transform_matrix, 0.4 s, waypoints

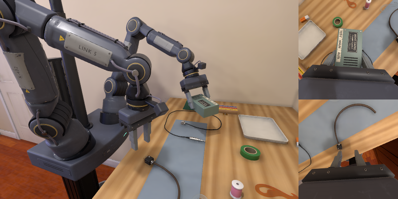R 391 -168 129, -6 3 -100, -39 -92 0, 40. L 536 140 146, 37 -31 -88, -77 -62 -11, 71. Base. Camera 580 -518 413, -37 86 -35, 92 38 -5
right matrix: 0.918 -0.392 -0.055 0.391 -0.391 -0.920 0.028 -0.168 -0.062 -0.004 -0.998 0.129; gripper: 0.040
left matrix: 0.514 -0.774 0.371 0.536 -0.717 -0.625 -0.310 0.140 0.471 -0.107 -0.875 0.146; gripper: 0.071
base: 0.000 0.000 0.000

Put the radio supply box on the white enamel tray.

right matrix: 0.918 -0.392 -0.056 0.391 -0.391 -0.920 0.026 -0.168 -0.062 -0.002 -0.998 0.129
left matrix: 0.704 -0.532 0.471 0.633 -0.490 -0.844 -0.219 0.186 0.514 -0.076 -0.855 0.136; gripper: 0.061
